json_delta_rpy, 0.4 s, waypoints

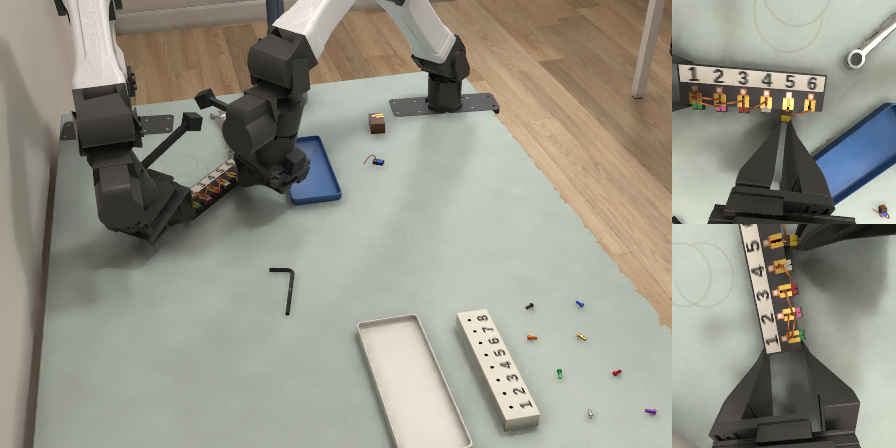R 366 -173 16, -30 25 -92, 61 79 1, 40. L 304 -74 23, -21 -20 -96, -71 70 1, 9. Camera 1439 -38 731, -81 8 -58, 11 99 -2

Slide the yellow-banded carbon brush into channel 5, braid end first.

{"right": {"position": {"x": 0.0, "y": -0.1, "z": 0.0}, "grip": 0.48}, "left": {"position": {"x": -2.8, "y": -1.2, "z": 1.0}, "rotation": {"roll": 3.0, "pitch": -3.0, "yaw": 3.7}, "grip": 0.06}}
